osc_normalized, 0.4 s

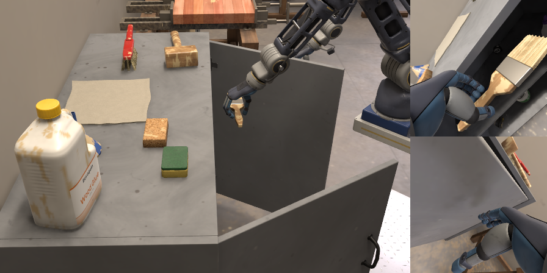R 675 22 777, 6 7 -100, 62 78 10, 81, tips 13 -10 103, 18 89 104, 3 90 105, -11 90 102. L 547 538 861, 0 0 -100, -71 -70 0, 30, tips 12 -17 104, 17 -61 105, 3 -59 105, -11 -56 102. Camera -310 1546 1650, 59 -59 -56, -71 -70 -1

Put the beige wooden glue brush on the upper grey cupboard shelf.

[-0.001, 0.003, -0.222, 0.000, 0.000, 0.000, -1.00, 0.000, 0.000, 0.000, 0.000, 0.000, 0.000, 0.000, 0.000, 0.000, 0.000, 0.000, 0.000, -0.003, 0.000, -0.221, 0.000, 0.000, 0.000, 0.62, 0.000, 0.000, 0.000, 0.000, 0.000, 0.000, 0.000, 0.000, 0.000, 0.000, 0.000, 0.000]
